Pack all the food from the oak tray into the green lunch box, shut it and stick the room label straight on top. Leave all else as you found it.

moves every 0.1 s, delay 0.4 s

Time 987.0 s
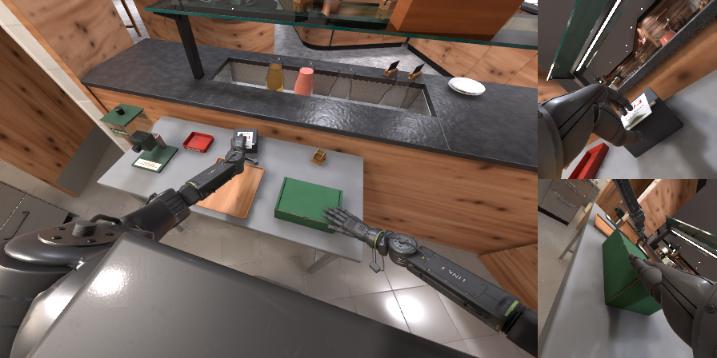C556 R566665306479594528430466563026t547587562i523621581m503630584r485622582l467603571e618589226 L471655406499582558501558418036t513485605i520437606m505436605r491466555l482467550e433609300 E517556

Rm500498502 Lt500495500i500506500m500505500
Lt500495500i500506500m500505500
Rm500498502 Lt500495500i500506500m500505500
Lt500495500i500506500m500505500
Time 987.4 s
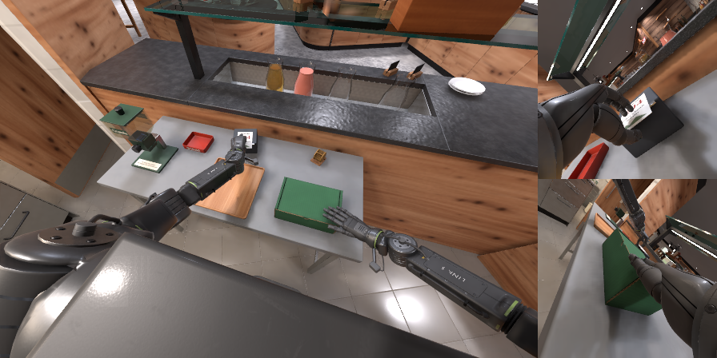C556 R565665306479594528430466563025t547587562i523621580m504630585r485622582l467603571e618589226 L471655406499582558501558418030t513482605i520441606m505440605r491466555l482467550e433609300 E517556

Lt500495500i500506500m500505500
Ri499500501m500498503 Lt500494500i500506500m500505500
Lt500494500i500502500m500505500
Lt500495499m500505500
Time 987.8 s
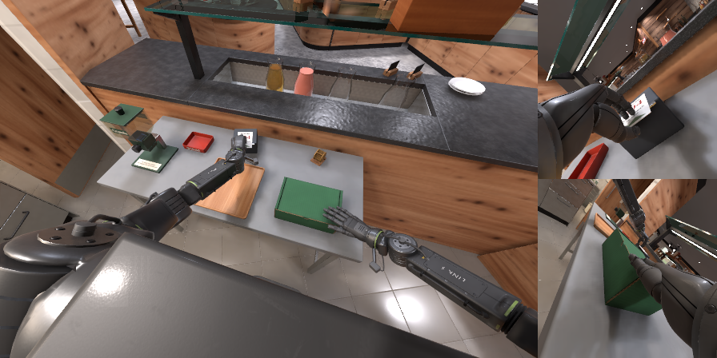C556 R566665306479594528430466563025t547587562i523621580m504630585r485622582l467603571e618589226 L471655406499582558501558418017t513476605i520448606m505446605r491466555l482467550e434609300 E517556

Ri500498502 Lt500494498i499505498m500503498
Ri500498502 Lt500491496i499507497m500504497r500500498l500500499
Lt500492497l500500498
Lr500500497
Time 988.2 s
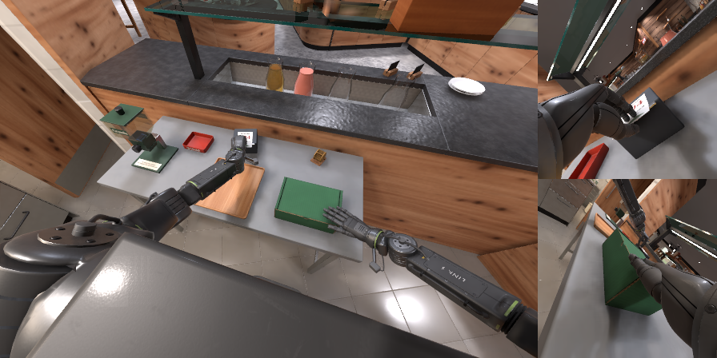C556 R566665306479594528430466563026t547587562i522621581m504630585r485622582l467603571e618589227 L471655406499582558501558418010t513474605i521451607m505450606r491466555l482467550e434609301 E517556

L499495499t500495499i498506498l500500498
L499481500i498507498m499504499r500500498l501500498
Rm501498501 L499466501t501495499i498508498m499504499r500500498
Rm500498501 L500451502t501495498r500500498l501499498e478485508
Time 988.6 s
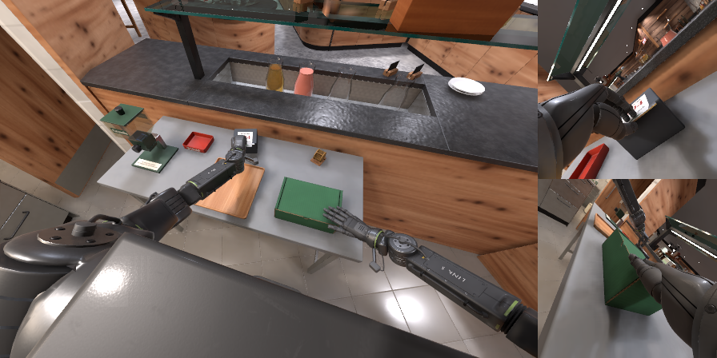C556 R566665307479594528430465563025t547587562i522620581m504629585r485622582l467603571e618590227 L471655406499581558501558419005t513469603i521453605m506451605r491466554l482467548e434609301 E517556

Rm500498501 L500442501t501493498i498507498m500503499r500500498e476481511
Rm500498501 L502435501t501493498r500500498l500500498
Rm500499499 L509439495499502500500r500499498l500500498
Rm500500498 L522453480499503500500m500504498
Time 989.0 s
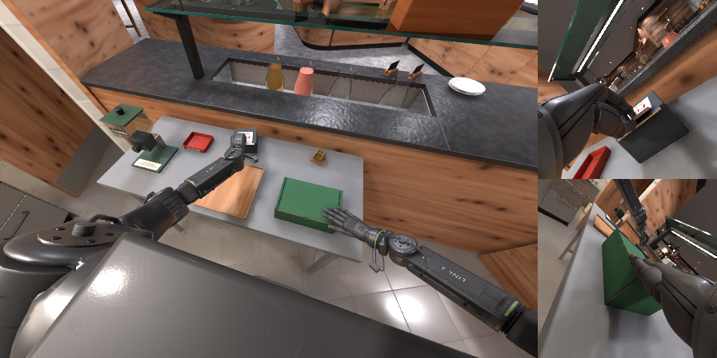C556 R565665306479594528430465563025t547587562i523620581m504629586r485622582l467603571e618590226 L471649406499582558502558418000t513466603i520456605m505454604r491466551l482467546e430607301 E517556

Rm500500497 L534469465500505500500t501493497r500499498l500499499
Ri500500501m500501496 L543484454500506500500e500508492
Rm500501496 L547492449500506500500r500499499e505511490
Rm500500497 L548497447500506500500e509514489
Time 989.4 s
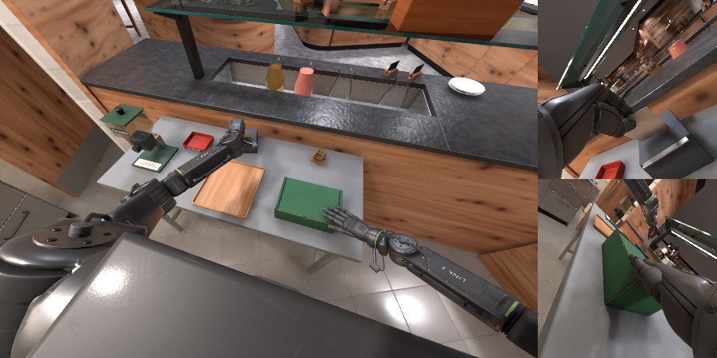C556 R566665307479594528431465563024t547587562i522620582m504628587r485622582l467603571e618590226 L472629406499582558501558418000t513466603i519457605m505455604r492466549l482467544e423601304 E517556

Ri501499501m500499501 L549498446500506500500e513516489
Rm500499503 L549499445500506500500e516517489
L549499445500506500500e519517489
Ri500499501 L549499445500506499500e522517488
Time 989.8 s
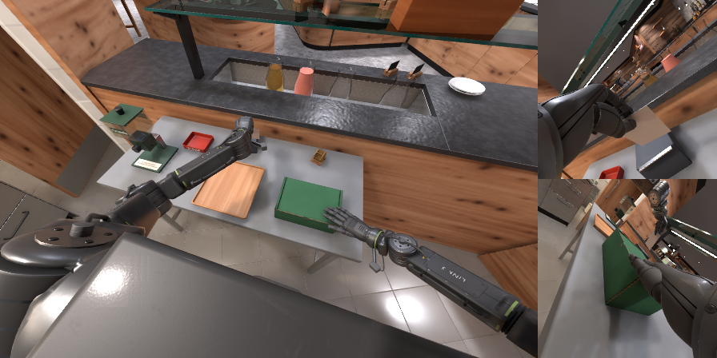C556 R565665306479594528430465563025t547587562i522621581m504629583r485622582l467603571e618589226 L483624395502582557497557418000t513466603i519457605m505455604r492465548l482466543e423603302 E517556

Ri501500500m500499502 L549499446500506499500e525517488
Rm500501500 L548499446500506500500e530520483
Ri500500499 L548499446500507500500e537526472
Rm500499501 L549498446500507500500e544531459
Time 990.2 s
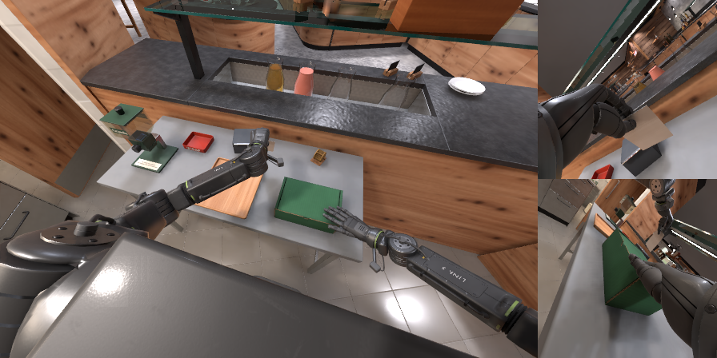C556 R566665306479594528430465563025t547587562i523620582m504629584r485622582l467603571e618589226 L499623378506582557491557419000t513466603i519457605m505455604r492465548l482466543e427608298 E517556

Ri500499500 L548499446500506500500t500493498i500505498m500504498r500499499l500499499e546529454
Ri500500499 L548498446500506499500
L546501448500506499500
Ri500500498 L544508451500506500500
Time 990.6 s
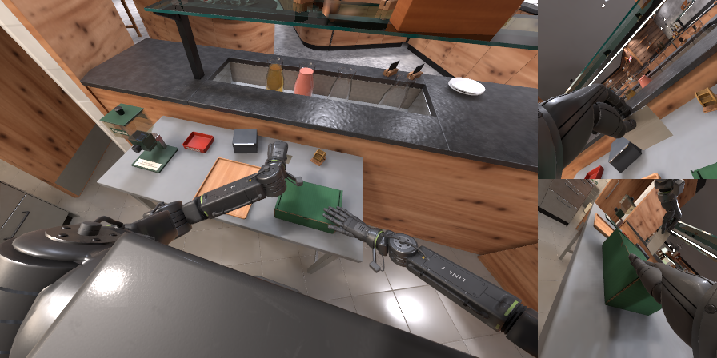C556 R565665306479594528431465563026t547587562i523621582m504630584r485622582l467603571e618590226 L517623359510582556485557419000t513466603i519457605m505455604r492465548l482466543e439617290 E517556

Ri501500498 L536511460500505500500
Ri501501497 L523509474i499503499m499505498
Ri501501496m500499502
Ri500502495 L502501495
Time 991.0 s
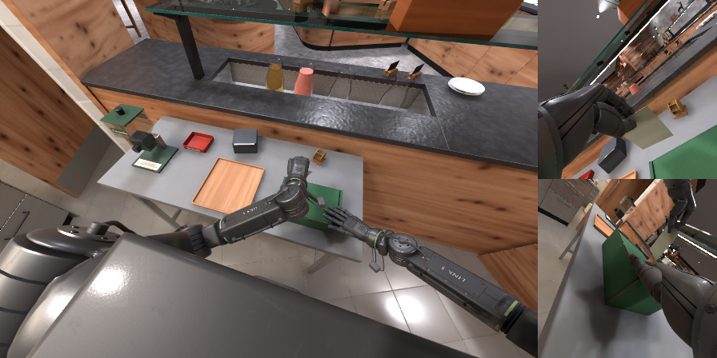C556 R565665307479594528431465563025t547587562i522620582m504629585r485622582l467603571e618590227 L531623344514582556481557420000t513466603i520458605m506456604r492464547l482465542e449622280 E517556

Ri500502495
Ri499500500
Ri500498503m500497503
R499497500i500498503 L498501500500500498500
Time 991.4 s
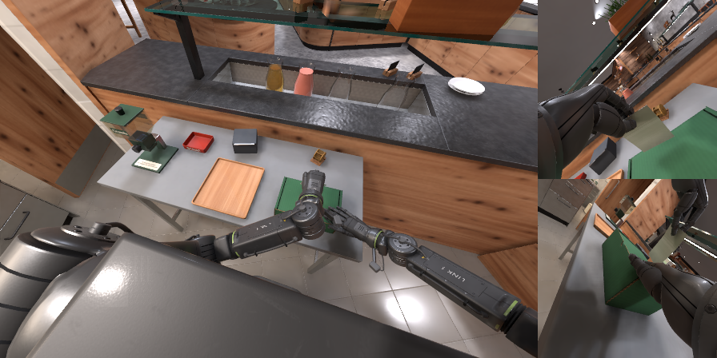C556 R565665307479594528430465563026t547587562i523621580m504630584r485622582l467603571e617590227 L540626334516582555477557421000t513466603i520457605m505456604r492464547l482465542e456624275 E517556

R500491501i500498503 L497503501498500493500
R501487504499499500500i500499503m500498501 L496507502497500491500
R503488510498498500500i500499502 L496511500498500492500
R503490515498497500500i500500501m500501499 L496516497
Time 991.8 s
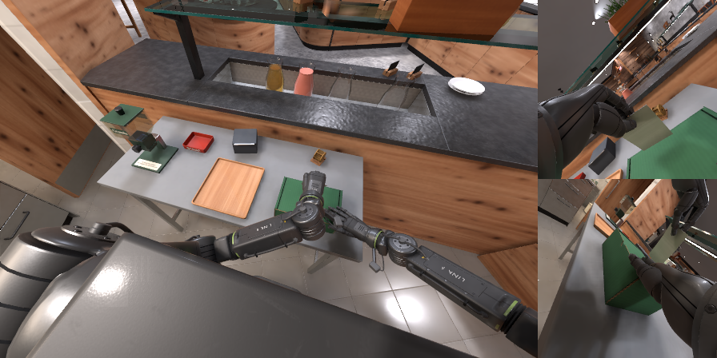C556 R565665307479594528430465563026t547587562i522622579m504630585r485622582l467603571e618590227 L540626334516582555477557421000t513466603i520457605m505456604r492464547l482465542e456624275 E517556

R505493518497496500500 L496519491e492502493
R506495519497496500500i500500499 L495522485501500499500e490503490
R506495520497496500500i500500499m500501500 L493526481504500499500e488503487
R506495520497496500500i500501499 L492530478507500498500t501489496i498506498m500502499e486503484
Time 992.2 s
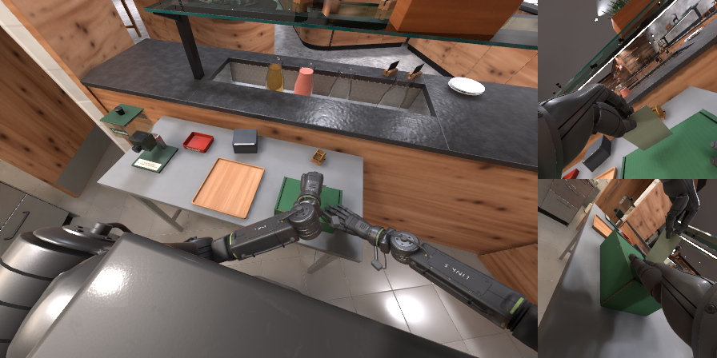C556 R566663308479594527430466563024t547587562i523621581m504627587r485622582l467603571e619587228 L540628334522582553481557420000t513466603i520457605m505456604r492464547l482465542e454624274 E517556

R506495520498496499500 L492535479512500496500e486503484
R506496520498495499500m500500499 L493536479514500495500e489502486
R506496520498495500500i500500499m500501498 L494534481515500495500m500503499
R505496517498496500500i500499500m500500499 L495527485512501496500
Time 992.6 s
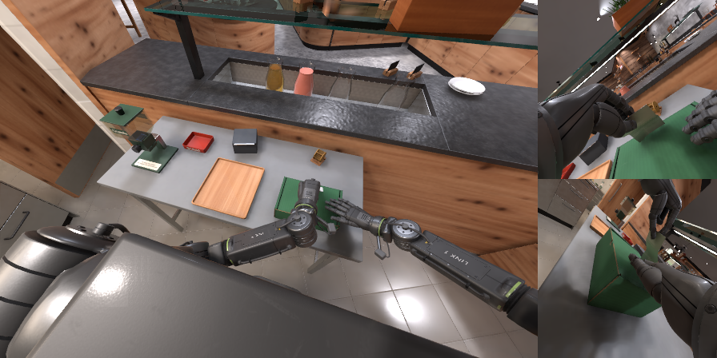C556 R568661314477595522427468560024t547587562i522619582m504629586r485622582l467603571e619586236 L538636330524580555483559421000t513467604i520457605m505457604r492464547l482465542e449625269 E517556

R503497511 L497517490
R501498505i500499500m500499501
Ri500499500 L499502497501500500500m499504498
Ri500499500
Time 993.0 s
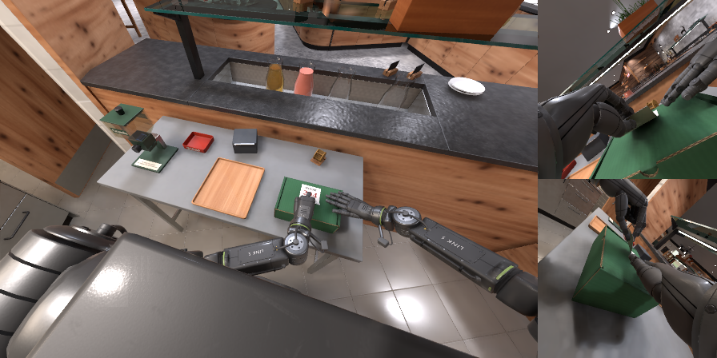C556 R570660320477595519424470558025t547587562i523621581m504629585r485622582l467603571e618586240 L537645325526571565486569429000t513466604i520458605m505456604r492464547l482465542e447626266 E517556

Ri500504496
hold
R490500503 Lt501495498i499503499m500502499
R472501509 L499498500t500499500i500501500m500501500
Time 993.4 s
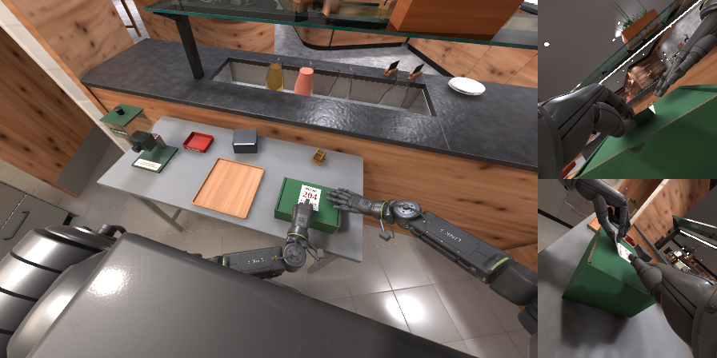C556 R571659323476595517423470557023t547587562i522616586m504629585r485622582l467603571e617586243 L536650323528567569486574434000t512466604i520458605m505456604r492464547l482465542e446626265 E517556

R458503513i500500499 L499497501t500501500i500499500m500499500
R455507513 L499496502t500502500i500498500m500498500
R464513510 L499496503t500502500i500497500m500497500
R477519506500500500500i500499500 L499496503t500503500i500496500m500496500
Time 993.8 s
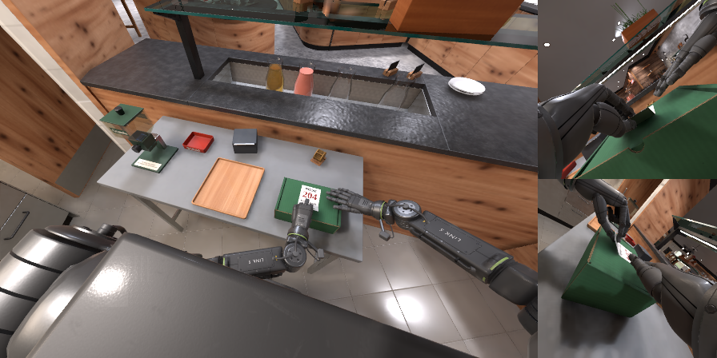C556 R570659323476595518423470557024t547587562i522620583m504629585r485622582l467603571e616587244 L536649323528567569486574434000t512467604i519458605m505456604r492464547l482465542e446626265 E517556

R488519502i501503496 L499497502499500500500t500508500i500490500m500493501r500500501l500501501
R495514501m500499501 L499498500495500501500t500509500m500493501r500502505l500502504
R498511501m500499502 L498499498491500503500t500509500r500501504l500501503
R498508503i501499500m500497504 L498499495488500503500t501506500r500503504l501501505
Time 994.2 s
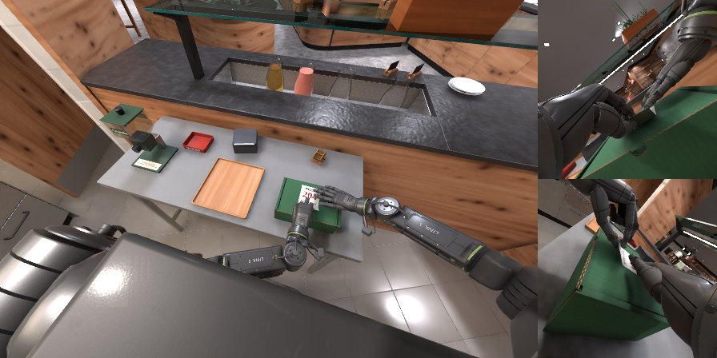C556 R559661327476596517423470557023t547587562i522618585m504629585r485622582l467603571e613588250 L536649323528567569486574434000t513468604i519456605m505454604r492464547l482465542e446626265 E517556

Ri500497503 L497498491486500504500t501504500r500502503
Ri500497503m500496505r500497504 L496498488485500504500m501499500l501501503
Ri499497503r499496505l499500500 L495498485486500504500t501502500r500500502l500501502
Ri497496503m498495506 L495497482488500503500l500500502
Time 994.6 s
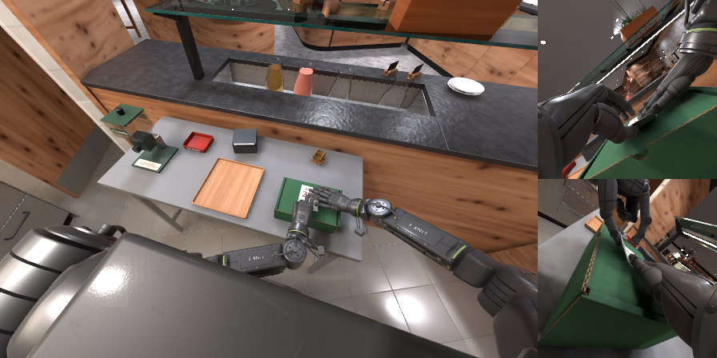C556 R556665329474595519424468556027t547587562i522622579m504632582r485624579l467603571e609593251 L536648324527570566486571431018t512477604i519447605m505447605r492465550l481466545e446626266 E517556

Ri496496503m497495507r498495505 L495497483491500503500t501500500
Ri496496503m497494507 L496498490t500496500r500499501
Ri496496503m498493508
Ri496496502m498494507r499495505
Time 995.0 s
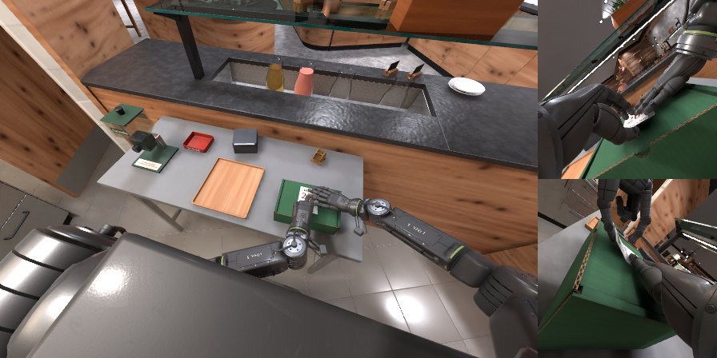C556 R555665329474594520423467555027t547587562i525622579m505632581r486624579l467603571e609593251 L536649321523581554483558420021t513480604i519446605m506446605r492467554l482467549e446626262 E517556

Ri496497501m498493508 Lr500500501
Ri496498500m498492509
Ri498500498
Ri498498501m497491510
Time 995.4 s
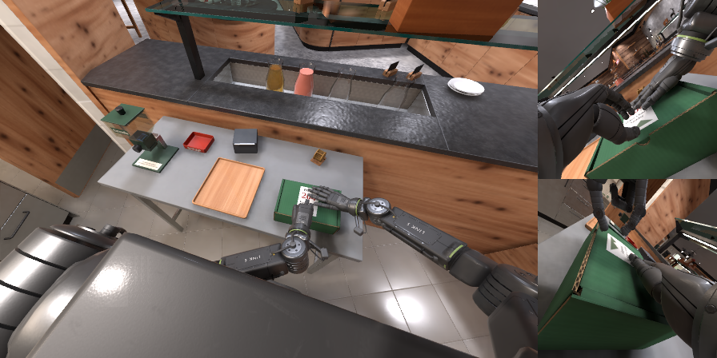C556 R555665329474594520423467555027t547587562i524622579m504632582r485623580l466603571e609593252 L535648317522584549482553417018t513477604i519446605m506446605r492466555l482467550e446627261 E517556

Ri499498501m497490511r498495506
Ri501498503l501499501 L500500501
Ri501499503m497489512r498494507
Ri502499504m497488512r498494508
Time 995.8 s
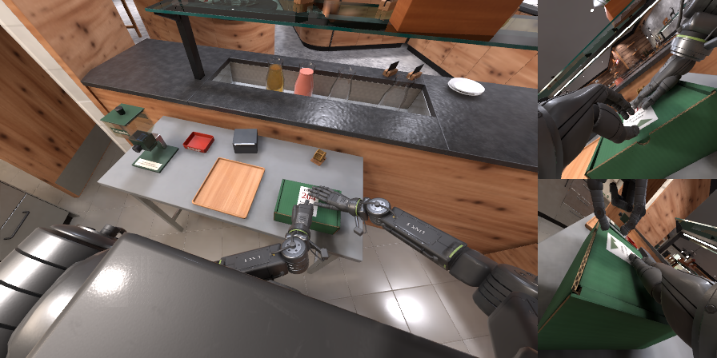C556 R556665329474595520423467555027t547587562i521622577m504632582r485623579l466603571e609593252 L534648317522585549482553417018t513476604i519446605m506446605r492466555l482467550e446627261 E517556

Rm496488513r498493508l500499502
Ri502498503m496487513r498492509
Ri501498503m496487513r498494507l500501500
Ri501498503
Ri501498503m496487513r498494507 L499498500t500503500i500497500m500497500
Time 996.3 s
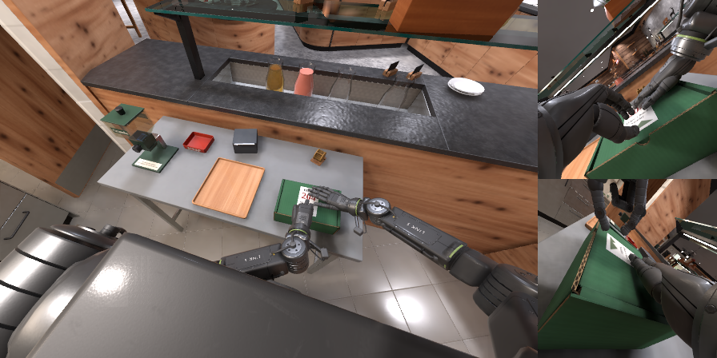C556 R556665329474595520423467555027t547587562i521622579m505631583r485623580l467603571e609593252 L535648318522585549482553417018t513476604i519446605m506446605r492466556l482467550e446627261 E517556

R500503496497499498500i501497504m496486513r498493507 L491483498501502499500t500508500i500491500m500491500
R498499491497498498500r498493507 L480466497501504499500t500513500i500486500m500486500e475497504
R496499484498497499500 L462464503502508497500t500517500i500483500m500483500e451491511
R494500477m499487512 L446473511503512497500e428481519
R493502472499498500500m500488511r502494505 L434483518505515496500e411468523
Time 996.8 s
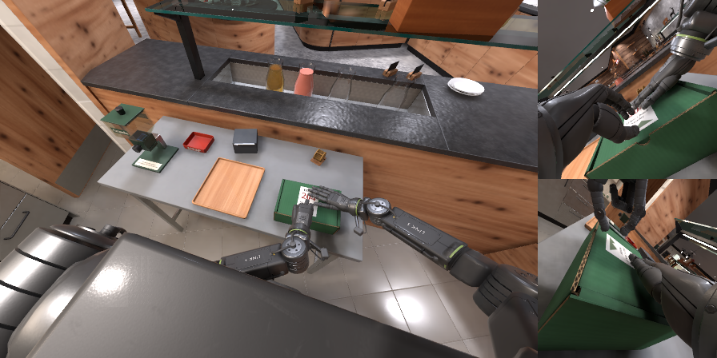C556 R555665329474594520423467555026t547587562i522621580m504630584r485623581l467604571e609593251 L535648317522585549481553417020t513477604i519445605m506444605r492466556l482467550e445627261 E517556

R492503469499499500500i500500499m501489510r502495504 L428489521505517495500e405454524
R491504469500499501500i500501498m502490509 L426491523505517495500e408442521
R492506468m504492508r503497503 L426492524505517495500e415433517
R492506469500499501500m505492507r503498502 L427492525505517496500
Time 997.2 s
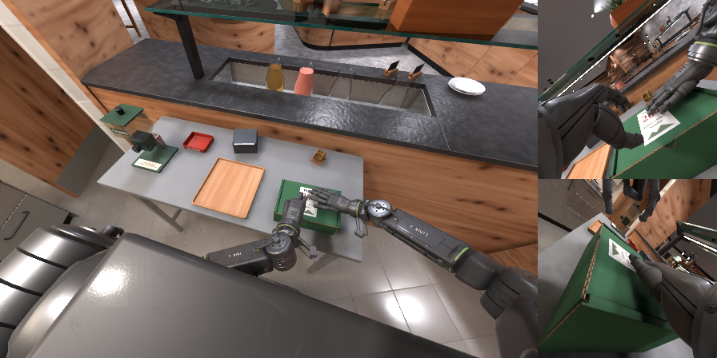C556 R554664325473594519422467553023t547587562i523619583m498626588r482619584l467604571e611592247 L523638318528583548475555420054t513494604i519427606m506427605r492466556l482467550e426622265 E517556

R493504469m506493507r504498502 L430493524505516496500
R499488475499500500500i499501500m506492507r504499501 L448496517503513498500
R508470482m506494506 L470498508
R525462487499502499500m506494505r501502499
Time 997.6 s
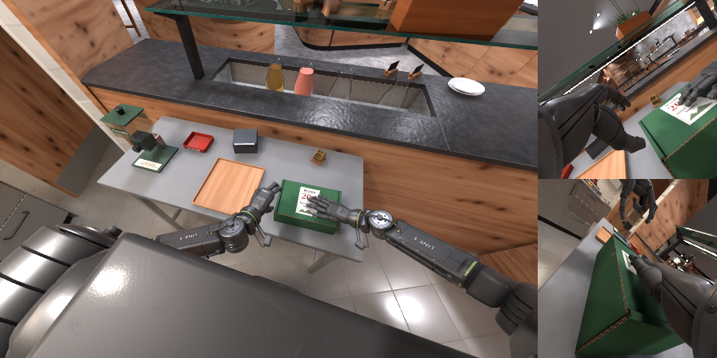C556 R552664317471594520423465553022t547587562i523619582m497625589r483617586l467604571e614592242 L503636325540579547466560428057t513496604i519426605m506426605r492466556l482467550e404608270 E517556

R541464488498504499500i500500499m503505496r499503497
R553471486498506499500i500499500m500507493r498504496
R558476486498507499500m498508492
R560479486499507498500i500499500m498506494r499502498
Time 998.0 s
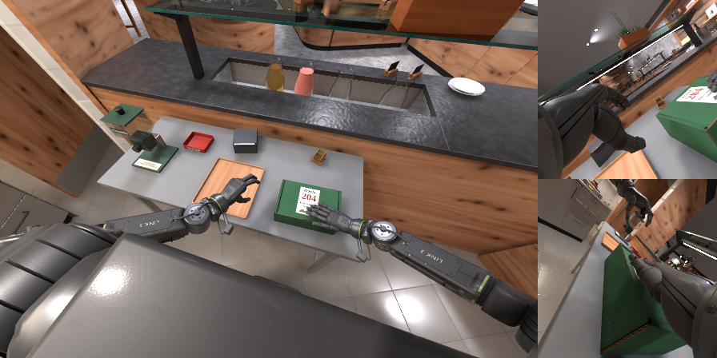C556 R551661309470593521423464553021t547587562i522621581m503620594r487617586l467604571e617589237 L485634331549575543458564436057t513496604i519426605m506426605r492466556l482467550e389591270 E517556

R561481486499507498500i500499500
R561482486499507498500i501503497
R559482486499507498500
R544486489499506499500
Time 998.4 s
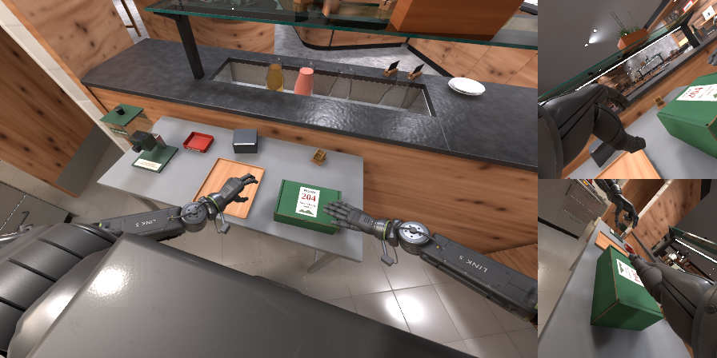C556 R565651305473594521426466558022t547587562i522619584m504625589r485621583l467604571e623579228 L484634331550576543457564436057t513496604i519426605m506426605r492466556l482467550e388590270 E517556

R526492493i500500499
Ri500500499
hold
Ri500499500
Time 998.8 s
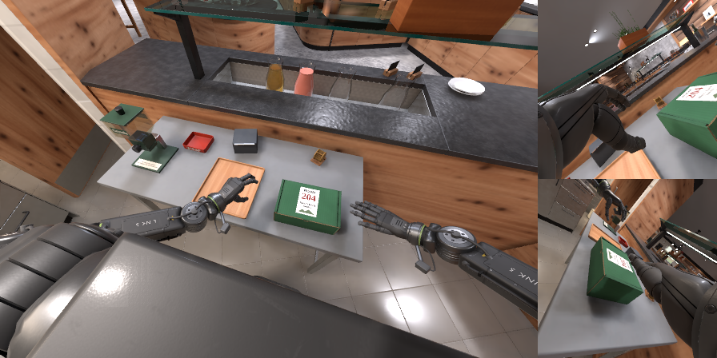C556 R587644301477595522430468564024t547587562i523619583m503629586r485622582l467604571e626569217 L484634331550576543457564436057t513496604i519426605m506426605r492466556l482467550e388590270 E517556

Ri500503496
hold
hold
hold
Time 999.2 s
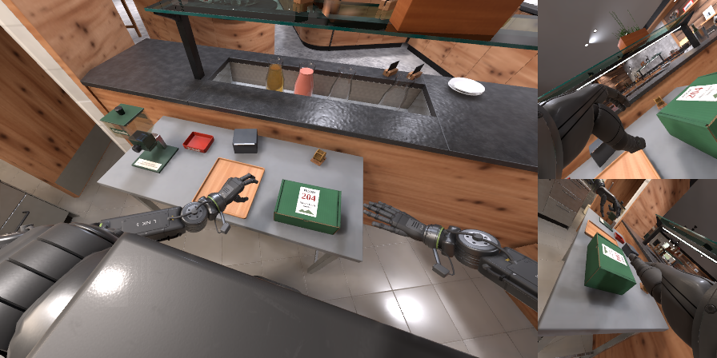C556 R591643300477595522432469566024t547587562i522618585m503629586r485622582l467604571e627568216 L484634331550576543457564436057t513496604i519426605m506426605r492466556l482467550e388590270 E517556

L499500498
Ri500499500
Ri500502497
L499499499
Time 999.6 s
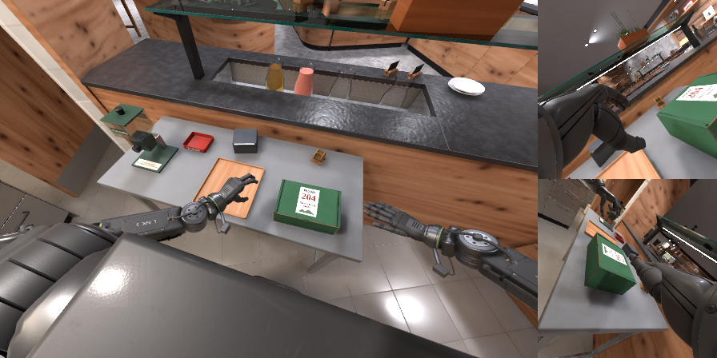C556 R591643300477595522432469566024t547587562i522618584m503629586r485622582l467604571e627568216 L484634331550576543457564436057t513496604i519426605m506426605r492466556l482467550e388590270 E517556

hold
hold
hold
hold
hold
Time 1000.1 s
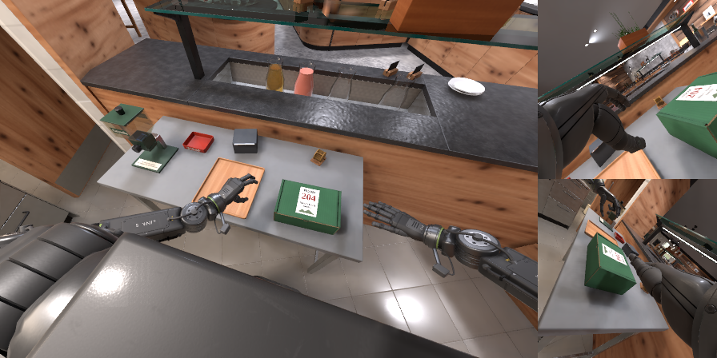C556 R591643300477595522432469566024t547587562i522618585m503629586r485622582l467604571e627568216 L484634331550576543457564436057t513496604i519426605m506426605r492466556l482467550e388590270 E517556

hold
hold
hold
hold
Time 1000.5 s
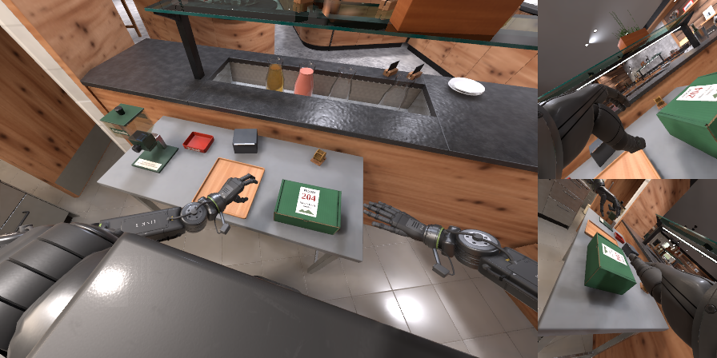C556 R591643300477595522432469566024t547587562i522618585m503629586r485622582l467604571e627568216 L484634331550576543457564436057t513496604i519426605m506426605r492466556l482467550e388590270 E517556

hold
hold
hold
hold
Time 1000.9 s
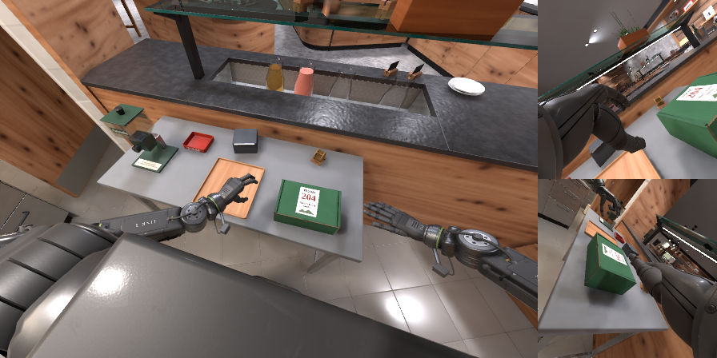C556 R591643300477595522432469566024t547587562i522618585m503629586r485622582l467604571e627568216 L484634331550576543457564436057t513496604i519426605m506426605r492466556l482467550e388590270 E517556

done
